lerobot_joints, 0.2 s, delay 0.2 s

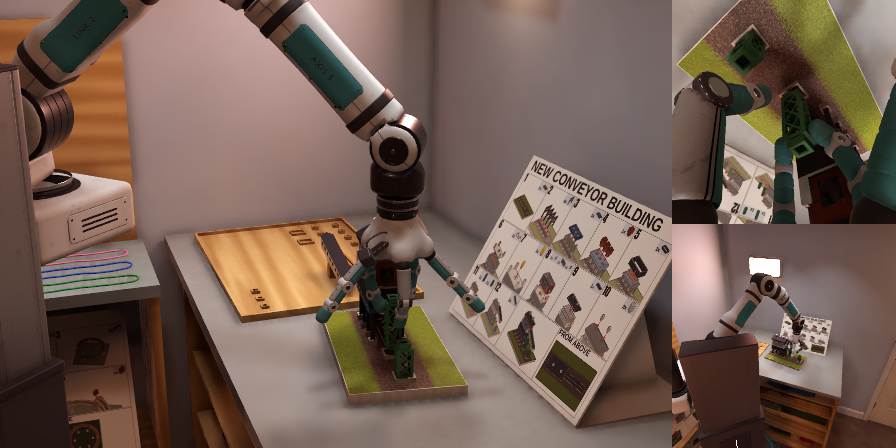R joints 69 39 99 5 43 -111, 273 -504 104, 5 4 -100, 77 63 6, 43, tips 0 -30 146, 112 -36 129, 18 24 147, -17 24 147, -113 -37 129. Torso joints 763. Base. Camera -912 -1141 661, 81 50 -30, 52 -85 -2
{"j1.pos": 68.6, "j2.pos": 38.8, "j3.pos": 99.2, "j4.pos": 4.9, "j5.pos": 43.1, "j6.pos": -111.4, "grip.pos": 27, "thumb_x.pos": 0.0, "thumb_y.pos": -29.5, "thumb_z.pos": 146.2, "index_x.pos": 112.3, "index_y.pos": -36.2, "index_z.pos": 129.4, "middle_x.pos": 17.9, "middle_y.pos": 24.3, "middle_z.pos": 146.7, "ring_x.pos": -17.3, "ring_y.pos": 23.5, "ring_z.pos": 146.8, "little_x.pos": -112.7, "little_y.pos": -36.8, "little_z.pos": 129.2, "t1.pos": 762.6, "forward.pos": 0.0, "left.pos": 0.0, "turn_left.pos": 0.0}

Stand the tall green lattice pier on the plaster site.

{"j1.pos": 68.1, "j2.pos": 39.1, "j3.pos": 99.7, "j4.pos": 4.2, "j5.pos": 41.8, "j6.pos": -111.4, "grip.pos": 18, "thumb_x.pos": 0.0, "thumb_y.pos": -29.7, "thumb_z.pos": 146.3, "index_x.pos": 112.4, "index_y.pos": -36.2, "index_z.pos": 129.3, "middle_x.pos": 10.9, "middle_y.pos": 23.3, "middle_z.pos": 145.7, "ring_x.pos": -10.7, "ring_y.pos": 22.9, "ring_z.pos": 145.4, "little_x.pos": -113.1, "little_y.pos": -36.4, "little_z.pos": 129.2, "t1.pos": 762.7, "forward.pos": 0.1, "left.pos": 0.0, "turn_left.pos": 0.0}
